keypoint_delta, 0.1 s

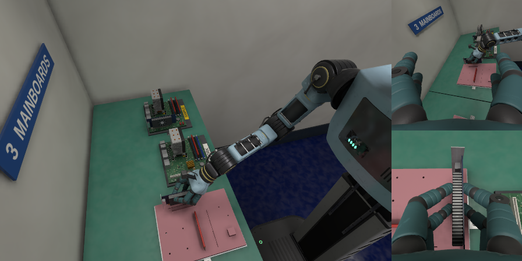R -64 744 389, -67 72 -18, -26 0 96, 7, tips 19 -10 130, 19 13 131, -19 12 131, -19 -12 130. L 185 395 31, -61 18 77, 77 36 53, 112, tips 19 66 131, 19 -66 131, -19 -66 131, -19 66 131. Base. Camera 813, -1 72 70, 100 1 0

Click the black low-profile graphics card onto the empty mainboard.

R500484551498501508502501494t500532478i500455462m500454460r500542464 L500500500 B500500500
